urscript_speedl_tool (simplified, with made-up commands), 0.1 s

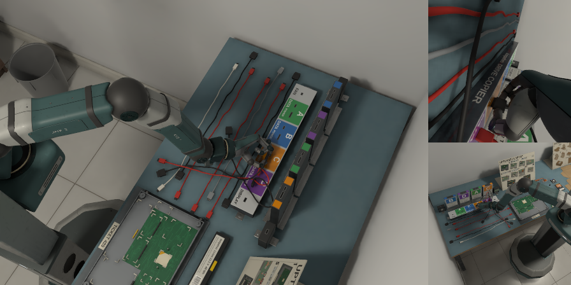R 72 1387 625, 75 50 -43, 51 -2 86, 8, tips 15 31 106, 18 62 107, 6 45 62. Base. Camera 1431, -7 89 45, 100 7 0

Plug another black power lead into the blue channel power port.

speedl(in_tool([0.000, 0.000, 0.000, 0.00, 0.00, 0.00]), a=5)
rq_move(255)
set_thumb([0.000, 0.000, 0.000])
set_index([0.000, 0.000, 0.000])
set_middle([0.000, 0.000, 0.000])
set_base([0.000, 0.000, 0.00])
